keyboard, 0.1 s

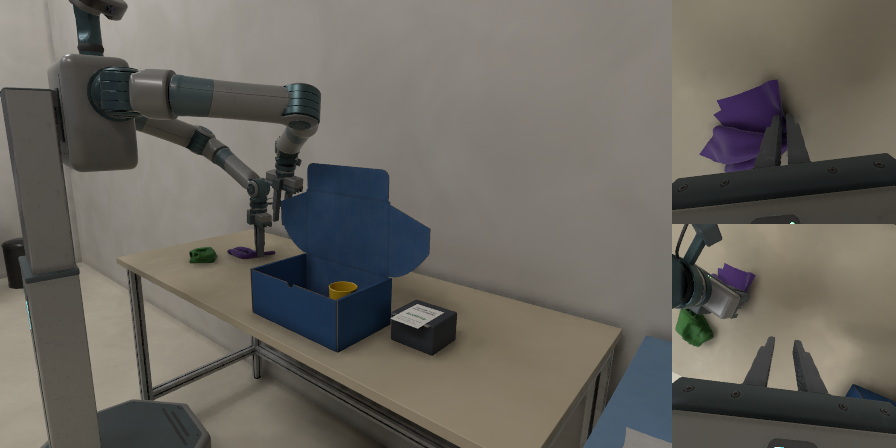R -195 339 1528, -13 98 17, 84 20 -51, 31. L -298 506 1677, -2 100 3, 57 3 -82, 9. Base. Camera 528, 0 23 97, 100 0 0

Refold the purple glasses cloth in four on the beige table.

L> d1 r1 s1 z15
